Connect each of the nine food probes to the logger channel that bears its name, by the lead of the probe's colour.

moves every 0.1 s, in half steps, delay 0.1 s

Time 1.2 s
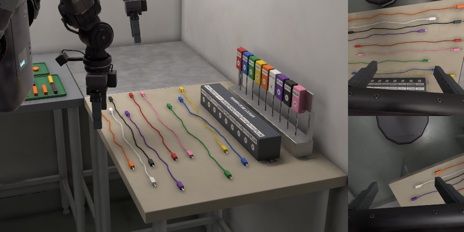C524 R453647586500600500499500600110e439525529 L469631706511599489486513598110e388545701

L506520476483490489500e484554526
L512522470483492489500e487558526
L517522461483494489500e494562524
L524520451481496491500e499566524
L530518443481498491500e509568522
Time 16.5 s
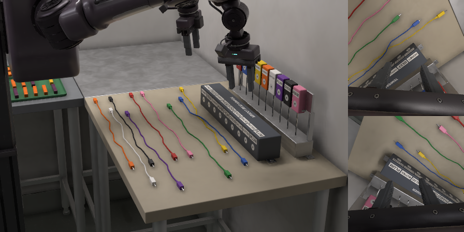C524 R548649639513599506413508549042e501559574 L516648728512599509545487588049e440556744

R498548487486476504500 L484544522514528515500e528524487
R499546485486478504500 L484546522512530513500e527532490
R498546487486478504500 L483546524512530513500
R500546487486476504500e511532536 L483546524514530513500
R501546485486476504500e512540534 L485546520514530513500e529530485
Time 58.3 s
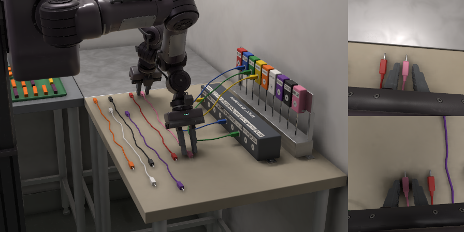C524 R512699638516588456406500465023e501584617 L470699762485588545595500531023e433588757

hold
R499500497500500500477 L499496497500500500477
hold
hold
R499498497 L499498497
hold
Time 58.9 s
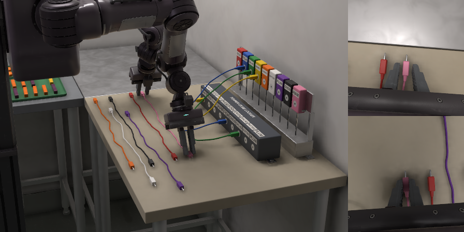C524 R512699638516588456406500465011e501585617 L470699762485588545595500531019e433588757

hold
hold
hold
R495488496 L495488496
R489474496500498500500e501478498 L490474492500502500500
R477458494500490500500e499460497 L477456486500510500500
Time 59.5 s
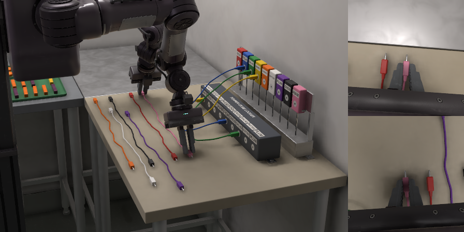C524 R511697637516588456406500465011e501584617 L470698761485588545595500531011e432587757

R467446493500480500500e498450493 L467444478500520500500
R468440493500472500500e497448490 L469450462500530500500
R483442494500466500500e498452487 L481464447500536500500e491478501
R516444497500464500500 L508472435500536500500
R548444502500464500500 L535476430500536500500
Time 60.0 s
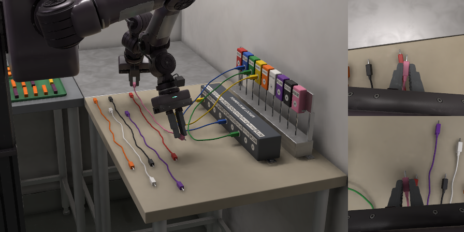C524 R505683637527588461418500443012e500570614 L464686752497588547600500506011e424581761

R561444502500464500500 L546478429502536501500
R563444503500464500500 L548478430500538500500
R560444504500462500500 L548478430500538500500
R558446503500462500500e490454463 L547478432500536500500e545486469
R561448502500464500500e494464458 L549478432500536500500e541484468
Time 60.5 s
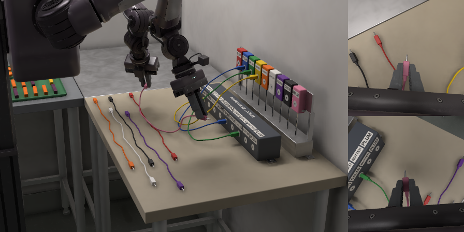C524 R522667638538588473443500418011e499556605 L477680733514588545596500471011e436578754

R564450503500464500500e505486443 L553480434500538500500e536488470
R567454502501464498500e514504431 L555484433498538499500e534492470
R570458499501464498500e514514429 L557486433498536499500
R573464498500462500500e514522431 L557488435500536500500
R573470498500462500500e512530434 L557490435501536498500
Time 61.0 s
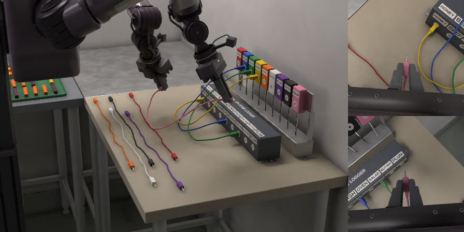C524 R541655639545588488474500403011e500553588 L492676715528589537579500439011e446574746

R573482496500464500500e512538441 L556494437501538498500
R575494497500464500500e510538453 L558496438498538499500
R576506501501462498500e510542465 L560498438498538499500
R572516506501462498500e509538480 L558502442500536500500
R558522510500464500500 L553504451500536500500
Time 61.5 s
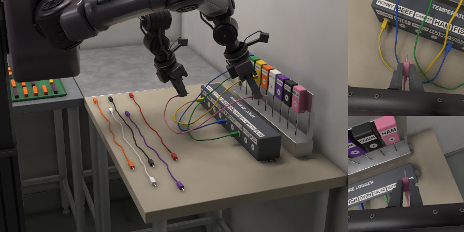C524 R563653639547588504509500400011e503562573 L509675697540588525553500415011e453574738

R544522513500466500500 L544504460498534499500
R527516514501474498500 L528502474499524497500
R514510509501486498500e506520506 L515500486501514498500
R503504503500494500500e505518504
hold
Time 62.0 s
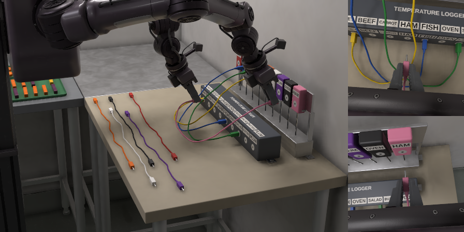C524 R573658641545588515532500405011e504567572 L519676689544588515532500405011e457575734

hold
hold
hold
hold
R497496503 L497500503
R496496505
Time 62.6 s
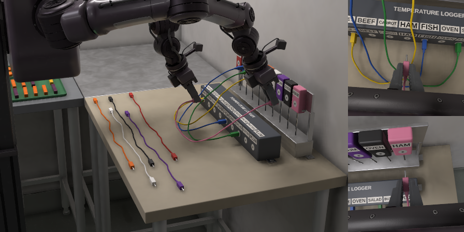C524 R573658641544588515532500405011e505568572 L519676689544588515532500405011e457575734

hold
hold
hold
R502502501 L503510503
R506506502 L511524506
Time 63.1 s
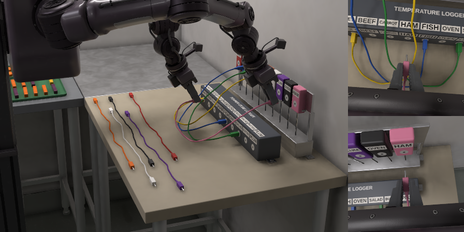C524 R573658642544588515532500405011e505568572 L518676689544588515532500405011e456575734

R513510507 L518538510
R518512508 L524548510
R518510508 L525550509
R517506506 L521544507
R513502505 L520530505
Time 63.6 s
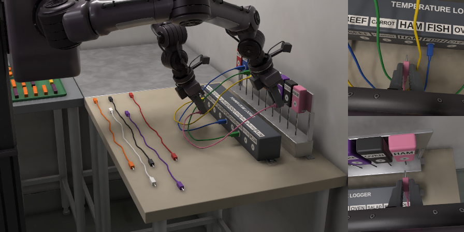C524 R578661644544588515532500405011e506571576 L525689692544588515532501405011e459582732

R509500505 L520518505
R507498505 L515508505
R503498503 L509502505
R506498502 L509498505
R509498503 L511498504
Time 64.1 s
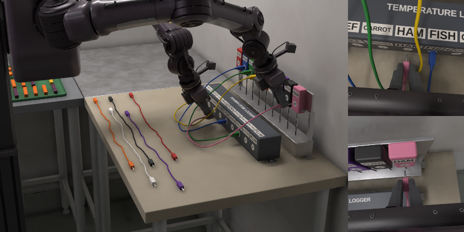C524 R581662645544588515532500405011e506572579 L530693693544588515532500405011e460586729

R513498505 L513498505
R514498507 L514498507
R518498508 L518498508
R524498510 L528498512
R535498514 L543500517e510506482
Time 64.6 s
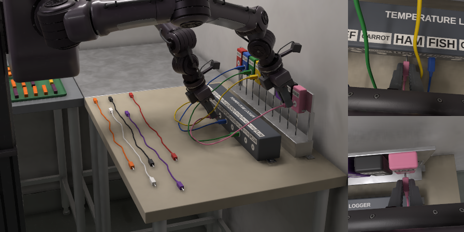C524 R584662646544589514532500405011e507574584 L533693694544589515532500405011e461586728

R540496514 L543500517e510504482
R534498512 L537500515e508502488
R528498512 L533500514
R509498503 L513500507
R492498499 L494500500
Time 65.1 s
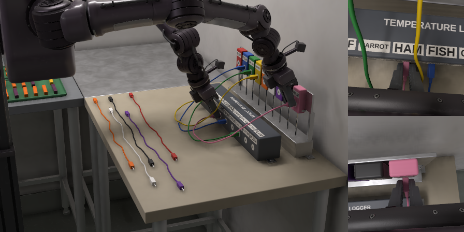C524 R586662646542590514532499405011e507576590 L536693695542589515532501405011e462587725

R492498499 L492498499
R496498501 L497498501
hold
R499498502
hold
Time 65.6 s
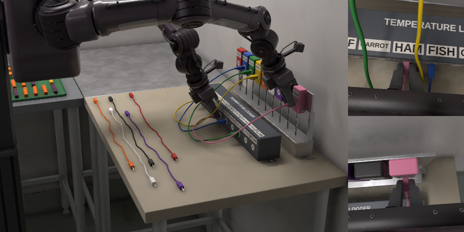C524 R586662646544589515532500405011e507574585 L536693695544588515532500405011e462586727

hold
R497498501501500498512 L499498502500500500512
hold
hold
hold
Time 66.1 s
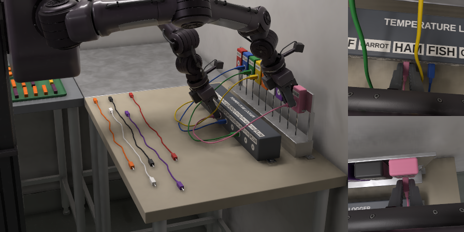C524 R586662646544589515532500405011e507574585 L536693695544589515532500405011e461586727

hold
hold
R494492498 L494492500
R492482497 L490482499
R484466497500502500500 L485464501501498498500
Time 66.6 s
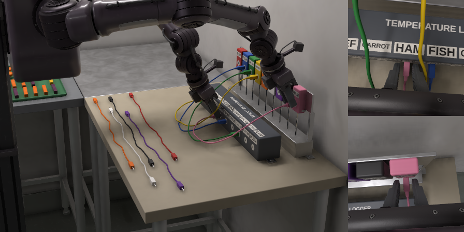C524 R586661646544588515532500405023e507574584 L535692695544588515532500405023e461586728

R472448496500506500500 L477446505500494500500
R455446497500514500500 L467434516500486500500
R439456500500524500500e492470497 L458434528500476500500
R429478498500532500500 L453446543500468500500
R424498499500536500500 L448460552500464500500
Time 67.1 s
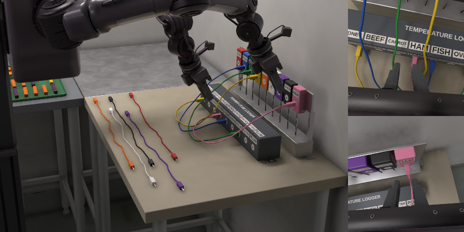C524 R577650646546588510521500402023e505566579 L529678698543588520542500409023e457577733

R425514497500536500500 L444472557500464500500e476482527
R426522493497536501500 L440482557500466500500e476484526
R424526493497536501500 L437490559499464502500
R424528493500536500500e504510537 L435496558499464502500
R425530491500536500500e499496544 L435498558500464500500
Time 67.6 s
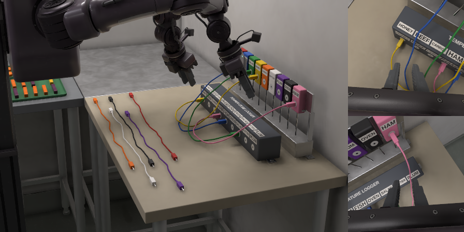C524 R555655644546588492484500401023e505566583 L512671715532588533572500431023e450573742

R425530491500536500500e495486551 L433500557502464501500
R427530491500538500500e492484554 L434502555502466501500
R427532489500538500500e490488558 L434504555500466500500e474492520
R427534489500536500500e488492557 L434506555500464500500e475486517
R428536488499536502500e490502552 L435508553502464501500e474496519
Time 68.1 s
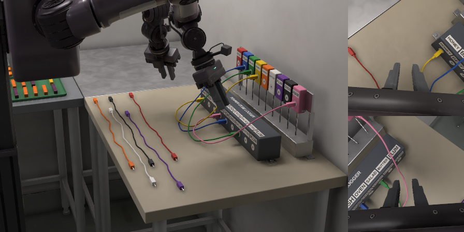C524 R535664642541588477451500413023e504563595 L494672732520588542591499459023e441572750

R428536488499536502500e491506550 L433512551501464503500e471506522
R430538488500536500500e488504553 L434514549500466500500e466510524
R430540488500536500500e489514549 L434518549500466500500
R430540488500536500500e489516545 L433522546500464500500
R433542487502536501500e491522539 L437528541500464500500
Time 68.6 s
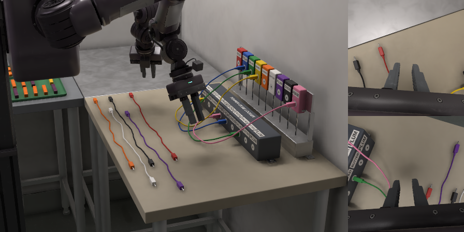C524 R515675639531588464425500434023e500564609 L476676746504588546600500492023e431573756

R437544486502536501500e499536527 L438534538502466501500
R445542487500536500500e501540522 L445536530502466501500
R455536489500536500500e497528522 L457534519500466500500
R467528491500530500500e496518518 L469528510500470500500
R479518495500520500500e499514508 L481518506500480500500
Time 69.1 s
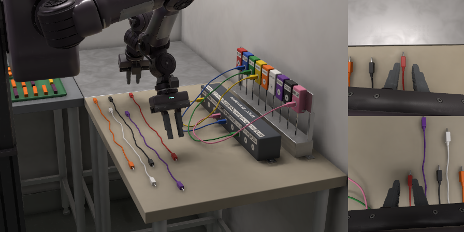C524 R500686637517588456407500463023e499571617 L461686755489588545597500525023e425579760

R487510495500510500500e501512503 L489510500500490500500
R493502495502504501500e500504500
hold
R501498498500500500500
hold
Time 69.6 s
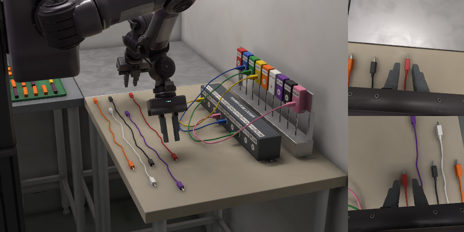C524 R498688636514588455405500470023e499573618 L460688756486588544595500531023e425580760

hold
hold
R499498496
R500500494 L500498494
R500500494
hold
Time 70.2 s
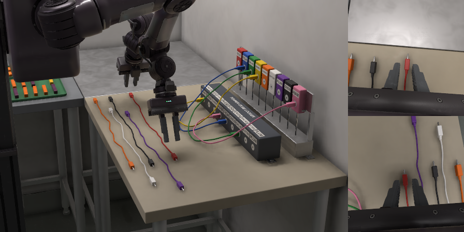C524 R498688636514588455405500470023e499573618 L460688756486588544595500531023e426580760

L499498497
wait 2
R502506494 L499504502
R504516489 L499514508
R504528489 L499526510
R503536491 L499534510
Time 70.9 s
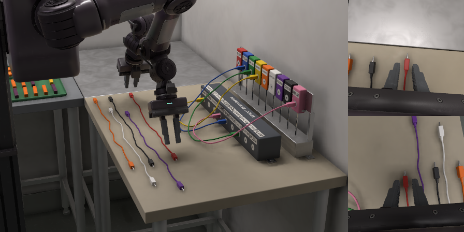C524 R499690635514588455405500470023e499574618 L460690756486588544595500531023e426581760

R501536492500498500500 L500534506500502500500
R500530494 L499530502
R499520496 L498520499
R499512497 L499510497
L499504497
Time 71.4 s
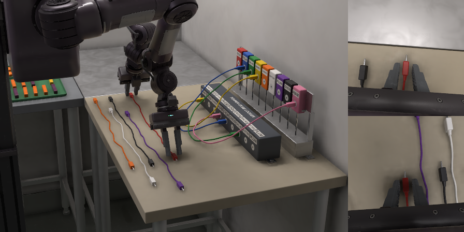C524 R500698634514588455405500469023e500580619 L460698758486588544595500530023e428586759

R499500497
hold
R499498497500500500477 L499498497500500500477
hold
hold
hold
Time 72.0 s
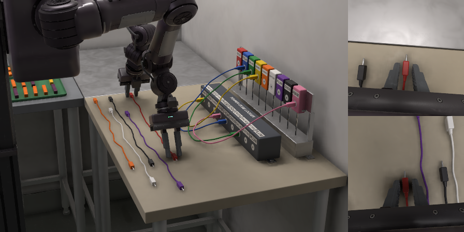C524 R500699634514588455405500469023e500581619 L460699758486588544595500530023e428586759

R499500497
hold
hold
hold
R500492500 L499486497
R499482502502498501500 L503474497500502500500
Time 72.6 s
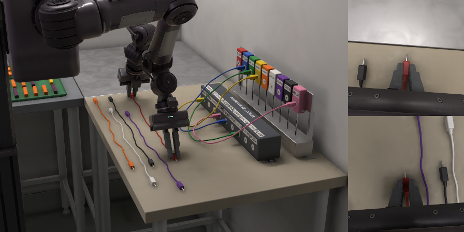C524 R500699634514588455405500469011e500581619 L460699758486588544595500530011e428586759

R501468509503490499500 L515456495500510500500e500476500
R503458520505480498500 L527442490502520501500e503466497
R505456534506472496500 L537436490502528501500
R505460540508468496500 L544438488500532500500
R507466547508466496500e484464516 L549442487500532500500
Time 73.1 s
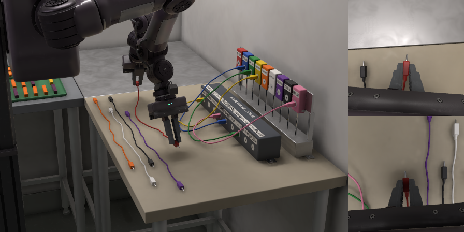C524 R501689640523589462411503454011e499573619 L467685757493588546599500514011e427579760

R508470549508466496500 L553444487500534500500
R510472550508466496500 L555446488500534500500
R507474551508466496500 L556446486500534500500
R507476553508466494500e497492501 L558448484500534500500
R506478555510466497500e501500496 L559450483501532498500
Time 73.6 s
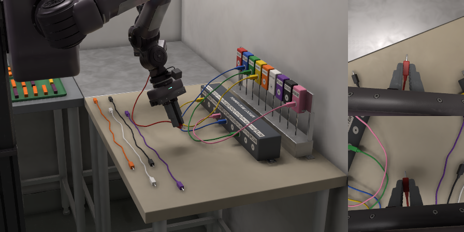C524 R504682655536590478432510428011e494565623 L483670754508588546598500481011e426572759

R508480556510468497500e501500496 L561452483501532498500
R510482556508468494500e506508494 L560454481500534500500
R509484558508466494500e506508496 L562454479500534500500
R509486558508466496500e506508494 L563458478500534500500
R509488558508466496500e510514491 L564464474501534498500
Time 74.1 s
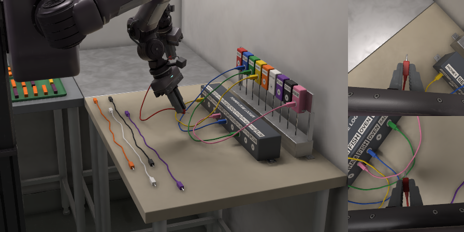C524 R506677670543590496455517412011e495565621 L498659750521588542589500454011e428566756

R509492558510466497500e506510494 L566468470501534498500
R509494558510466497500 L569474467500534500500
R509494558508466496500 L568482464500534500500
R509496558508466494500 L568492464501534498500e533496478
R509498558510466495500 L569500467499534497500
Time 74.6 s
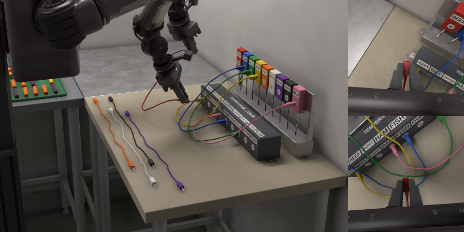C524 R509675688544588519490525404011e496566621 L519652741535588531566500425011e433563752

R509500558510466497500 L569508473498532499500
R508502556508466496500e511526493 L567516479500532500500
R506502549508466496500 L559520489501534498500
R505502540508468496500 L547522498501532498500e518536498
R501502528505478498500e506516494 L530516500501522498500
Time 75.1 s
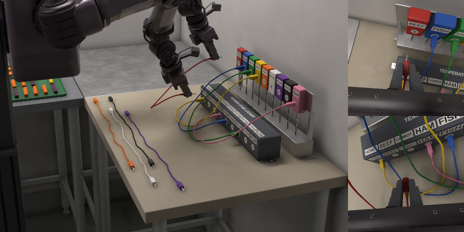C524 R512676704538584539522532408011e497569620 L538656736543588519540500408011e442565747

R498500516504488499500e507516492 L513510500500512500500
R499498504503494499500e506514496 L504502499
Re503506499
hold
hold
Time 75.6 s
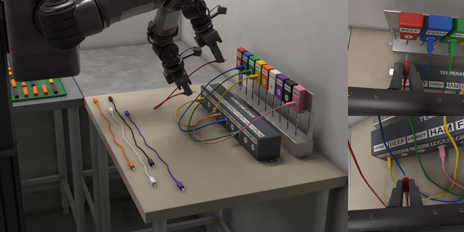C524 R512676707535583544530534411011e499571618 L541658736544588515532500405011e443569747

hold
hold
hold
R499498497
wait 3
R505512498 L503502497
R511530498e506536500 L507506498
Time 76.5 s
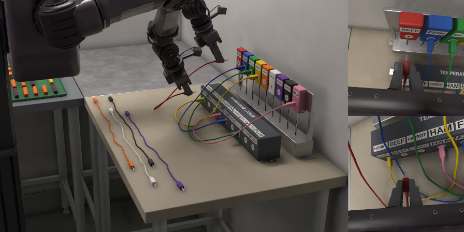C524 R513676707535583544530534411011e499571619 L541658737544588515532500405011e443569747

R518546504e508558501 L515510501
R523554514e504572506 L520510505
R519552524e495570513 L520510505
R515542531e489564519 L516506503
R515524531e488552517 L514502503
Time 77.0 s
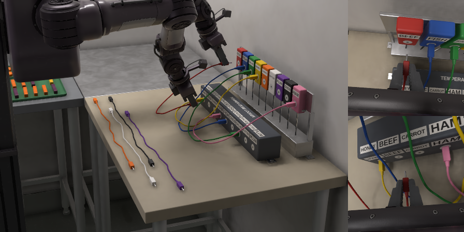C524 R517688710535583543530534411011e499586620 L545661737544588515532500405011e447571745

R513508524e488536515 L510500501
R514500513 L506498500
R511498506 L505498498
R512498502 L506500500
R514498503 L510498501
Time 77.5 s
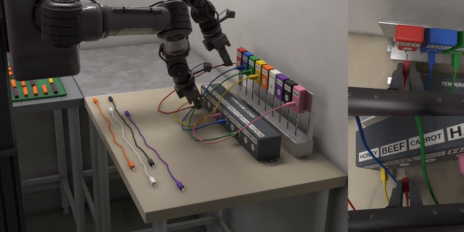C524 R522693717535583543530534411011e497593623 L549662739544588515532500405011e449572742

R514498503 L514496503
R514498503 L514496503
R520496503 L518498504
R530498506e494524504 L525498507
R542500513e490528511 L537498511
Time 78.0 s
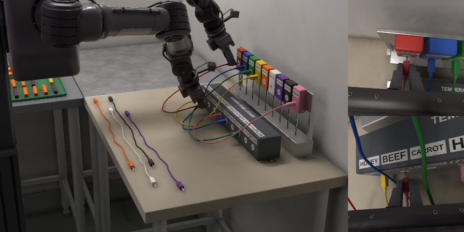C524 R525692718535583543530534411011e496594624 L552662740544589515532500405011e452574740

R546498514e487518512 L543498511
R546500514 L540498512
R533498509 L529498508
R514500503 L512500502
R493500495 L493500495
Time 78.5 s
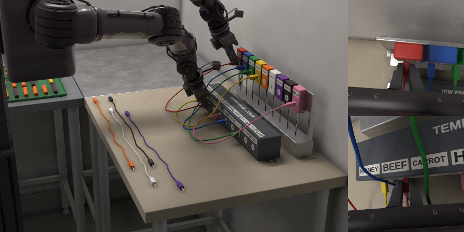C524 R528693719533584543531533411011e494598626 L554662741541590515532501405011e456577734

R493498495503502497500 L493498495
R497498497 L497498497
L501498496
hold
R501498498
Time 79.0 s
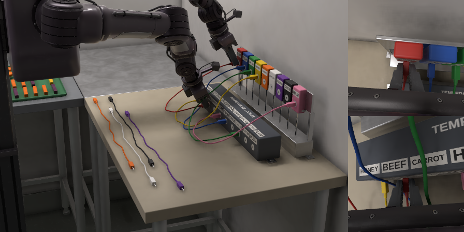C524 R528693719535583544530534411011e497597623 L554662741544589515532500405011e453575738

hold
L497498497
hold
hold
hold
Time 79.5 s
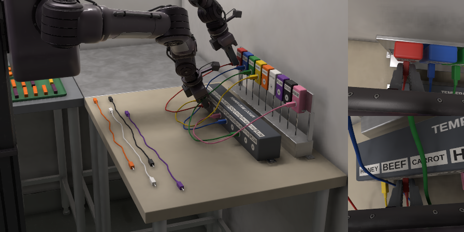C524 R528693719535583544530534411011e496597623 L554662741544588515532500405011e453575739

R499498497500500500512 L497498497500500500512
hold
hold
hold
hold
hold
